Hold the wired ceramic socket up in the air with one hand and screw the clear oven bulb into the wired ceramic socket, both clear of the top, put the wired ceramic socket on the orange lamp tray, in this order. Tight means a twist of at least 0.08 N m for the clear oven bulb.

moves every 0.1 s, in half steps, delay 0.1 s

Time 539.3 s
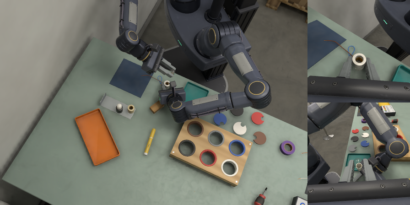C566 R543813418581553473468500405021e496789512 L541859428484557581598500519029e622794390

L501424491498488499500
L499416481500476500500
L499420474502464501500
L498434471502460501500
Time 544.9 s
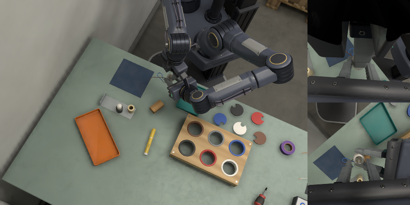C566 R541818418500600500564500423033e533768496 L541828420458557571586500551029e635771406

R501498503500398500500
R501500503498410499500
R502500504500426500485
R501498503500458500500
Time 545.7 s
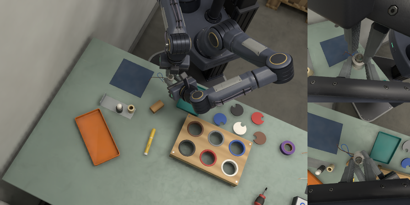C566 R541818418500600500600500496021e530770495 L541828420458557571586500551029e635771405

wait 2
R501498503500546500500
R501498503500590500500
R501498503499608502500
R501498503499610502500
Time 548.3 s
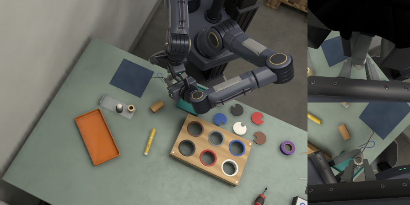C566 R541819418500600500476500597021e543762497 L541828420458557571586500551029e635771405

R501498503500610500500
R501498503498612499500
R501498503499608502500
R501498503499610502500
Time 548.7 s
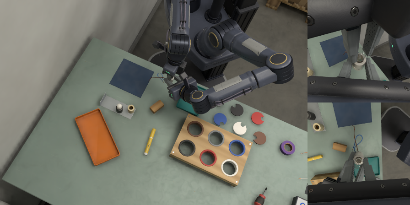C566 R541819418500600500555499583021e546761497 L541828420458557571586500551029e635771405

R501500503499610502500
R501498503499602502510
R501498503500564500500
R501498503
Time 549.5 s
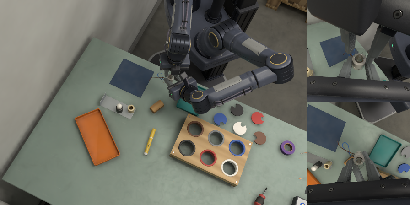C566 R541819418500600500600500510031e549761497 L541828420458557571586500551029e635771405

R501498503500392500500
R501500503500390500500
R501500503500392500500
R502498504500390500500
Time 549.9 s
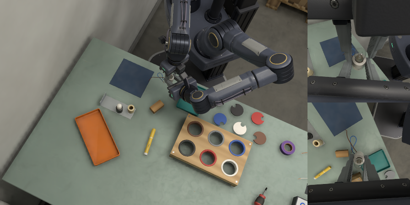C566 R541819418500600500568500573031e546761497 L541828420458557571586500551029e635771406

R501498503500390500500
R501498503500390500500
R501498503500390500500
R502498504500390500500
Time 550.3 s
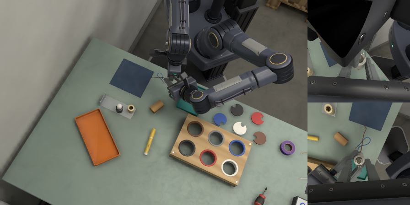C566 R541819418500600500493500600031e543762497 L541828420458557571586500551029e635771406

R502500504500392500500
R501500503500390500500
R500498504500392500500
R500498504500392500500
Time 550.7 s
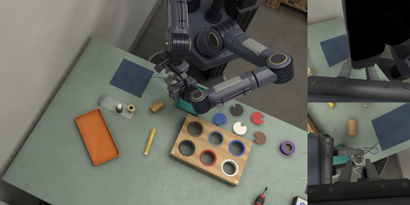C566 R542819418500600500429500570031e541763497 L541828420458557571586500551029e635771406

R501498503500390500500
R502498501500388500500e485514494
R501500503499392502500
R500500504499390502500
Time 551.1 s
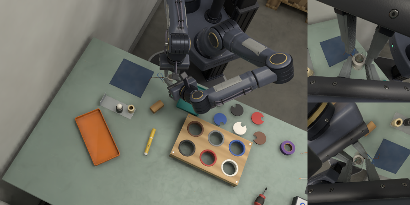C566 R541819418500600500400500496031e538764497 L541828420458557571586500551029e635771406

R502498504500388500500
R502498504502390501500
R501498503499392502500
R501498503500390500500
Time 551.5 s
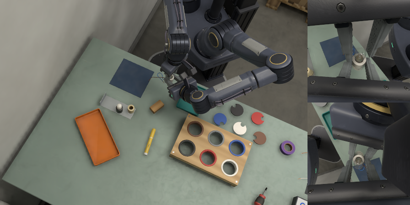C566 R541819418500600500443500418031e535766497 L541828420458557571586500551029e635771406

R501498503500392500500
R501500503500392500500
R502500504500392500500
R501500503500388500500e489514496
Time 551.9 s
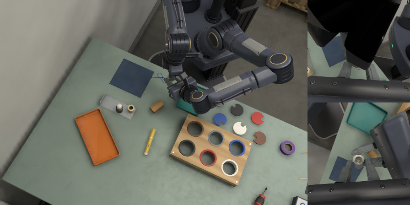C566 R541819418500600500521500402031e533767496 L541828420458557571586500551029e635771406

R501498503500390500500
R501498503500390500500
R502498504499392502500
R502498504500398500500
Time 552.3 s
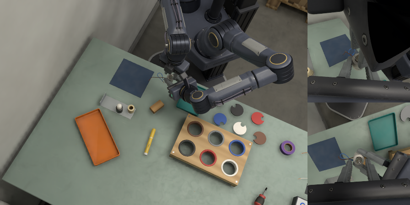C566 R541819418500600500586500449031e531769496 L541828420458557571586500551029e635771405

R501498503500436500500
R501500503500476500500
hold
R501498503500500500488
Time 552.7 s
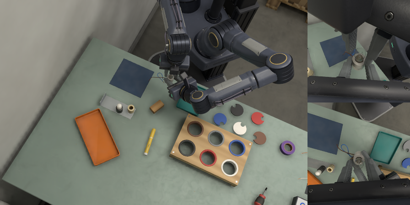C566 R541819418500600500600500496031e530770495 L541828420458557571586500551029e635771405

hold
hold
hold
hold
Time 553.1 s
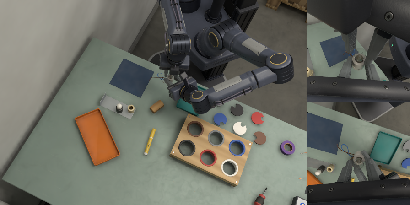C566 R541819418500600500600500496026e531770495 L541828420458557571586500551029e635771405

hold
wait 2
R501498503498546499500
R501498503497592501500e502498501
R501498503499610502500
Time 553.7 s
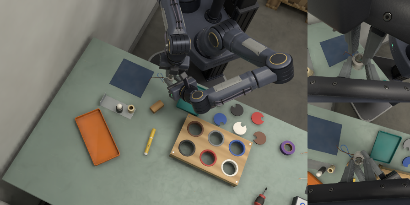C566 R541819418500600500599500484021e531770496 L541828420458557571586500551029e635771405

R501498503500608500500
R501498503500610500500
R500500504500608500500
R501500503500608500500
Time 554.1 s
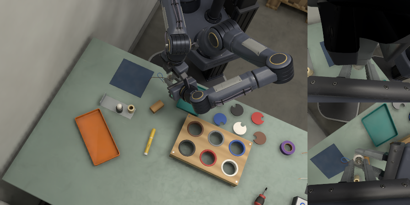C566 R541819418500600500555500416021e532769496 L541828420458557571586500551029e635771406

R501498503499610502500
R502498504499610502500
R502498504500608500500
R501500503500612500500
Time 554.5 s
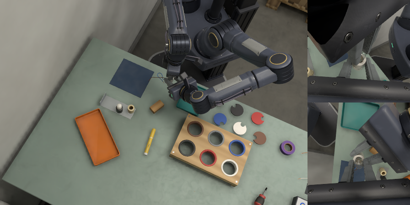C566 R541819418500600500477500403021e534767496 L541828420458557571586500551029e635771406

R501500503499610502500
R501498503499610502500e506498501
R501498503498610499500
R501500503498608499500
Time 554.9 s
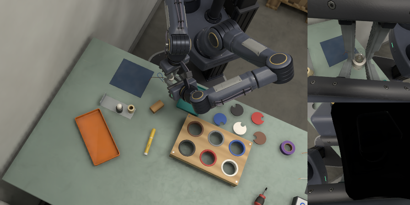C566 R541819418500600500413500451021e536765497 L541828420458557571586500551029e635771406

R501500503499612502500
R501498503499610502500
R501498503500608500500
R501498503500610500500
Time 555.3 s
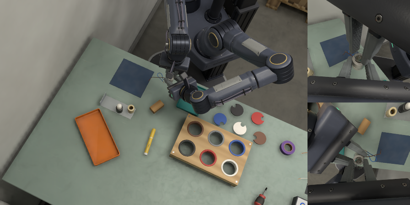C566 R541820418500600500402500521021e539764497 L541828420458557571586500551029e635771405

R501500503499610502500
R501500503499610502500
R501498503500610500500
R501498503500608500500
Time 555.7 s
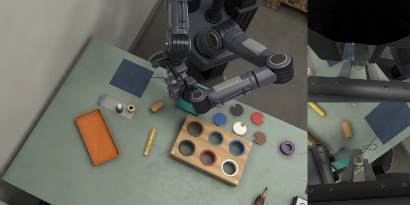C566 R542820418500600500458500591021e542762497 L541828420458557571586500551029e635771405

R501500503499612502500
R501500503499612502500
R501498503500610500500
R501498503498610499500
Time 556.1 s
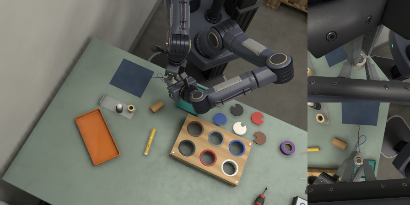C566 R542820418500600500537500593021e545762497 L541828420458557571586500551029e635771405

R501500503499610502500e509498501
R500498504499612502500
R501500503500602500510
R501498503500562500500
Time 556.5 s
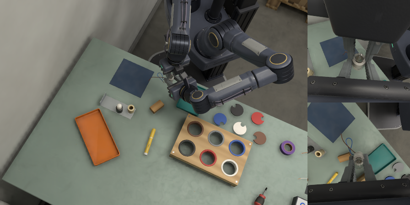C566 R541820418500600500590500544021e548761497 L541828420458557571586500551029e635771405

R501498503499522502500
hold
hold
R501498503500500500500
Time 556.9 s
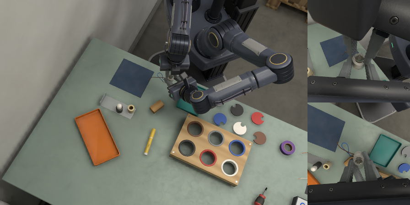C566 R541820418500600500600500508031e549761497 L541828420458557571586500551029e635771405

R501498503500492500500
R502500504500454500500
R502498504500414500500
R501498503500396500500
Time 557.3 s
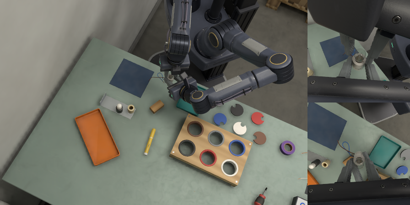C566 R541820418500600500598500522031e549761497 L541828420458557571586500551029e635771405

R501498503500390500500
R501498503500390500500
R501498503500392500500
R500498504500392500500
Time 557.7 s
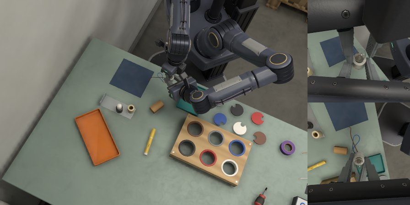C566 R541820418500600500552500585031e546761497 L541828420458557571586500551029e635771405

R502498504500392500500
R502498504500392500500
R501500503500390500500
R501500503500390500500
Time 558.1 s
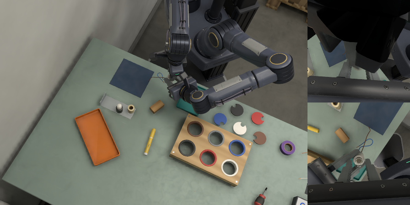C566 R542820418500600500475500597031e543762497 L541828420458557571586500551029e635771405

R501498503500392500500
R501498503500390500500
R501498505502390501500e484514496
R501498505502390501500
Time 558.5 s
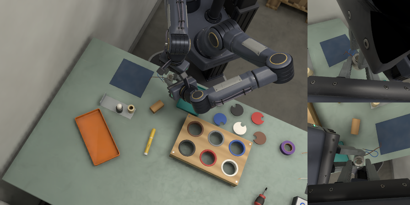C566 R541820418500600500412500548031e540763497 L541828420458557571586500551029e635770406

R501498503500390500500
R501498503500390500500
R502498504500390500500
R502498504500394500500
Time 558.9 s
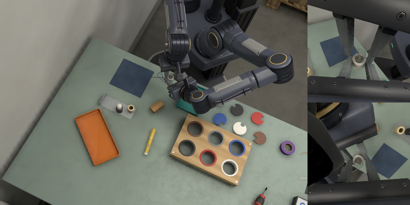C566 R541819418500600500405500468031e537765497 L541828420458557571586500551029e635771406

R501498503500394500500
R501498503500390500500
R501498503500392500500
R501498503500394500500
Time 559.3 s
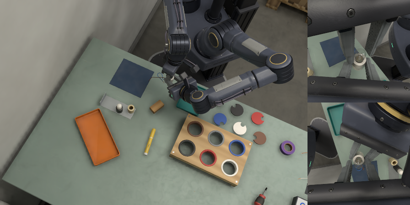C566 R541819418500600500458500409031e535766496 L541828420458557571586500551029e635771406

R501498503500392500500
R501498503500390500500
R501498503500392500500e488514497
R502498504498392499500
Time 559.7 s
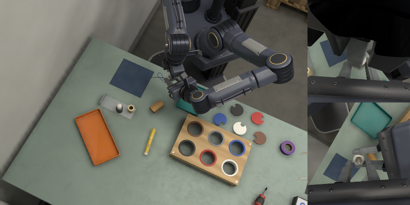C566 R541819418500600501527501404031e533768496 L541828420458557571586500551029e635771406

R502500504500390500500
R501498503499390502500
R501498503500398500500
R501498503500436500500
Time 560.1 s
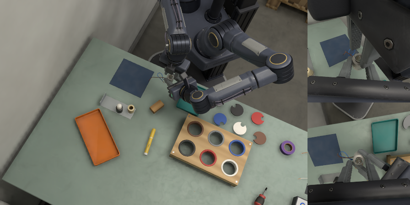C566 R541819418500600500593500462031e531770496 L541828420458557571586500551029e635771406

R501500503500478500500
hold
R502498504500500500487
hold
hold
